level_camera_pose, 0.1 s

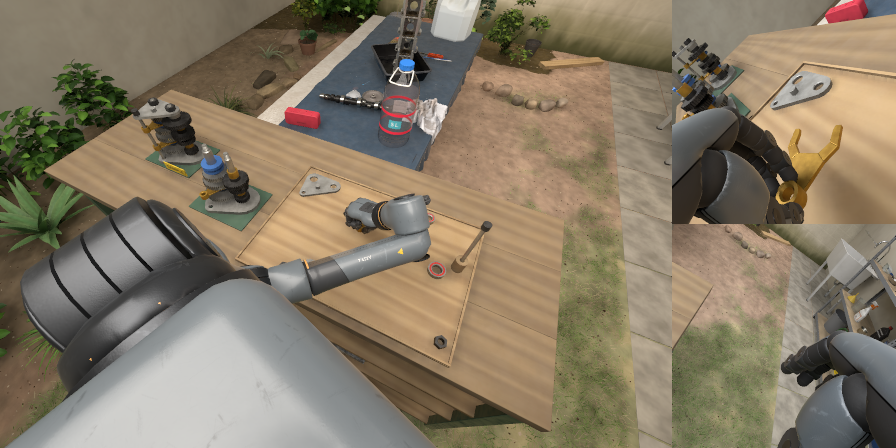R 576 389 -14, 0 100 0, 68 0 73, 96, tips 17 -13 122, 29 106 123, 6 107 125, -18 107 121. L 68 646 464, -7 99 7, 72 11 -69, 14, tips 16 -33 123, 25 -65 124, 6 -61 123, -13 -40 59. Base. Head 43 54. Camera 720, 0 81 59, 100 0 0
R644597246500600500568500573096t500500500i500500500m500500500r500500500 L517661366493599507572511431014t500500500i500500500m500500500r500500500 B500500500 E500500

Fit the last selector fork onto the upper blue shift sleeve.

L515649366492599511565513425000t503480493i499512496m500508497r500500499
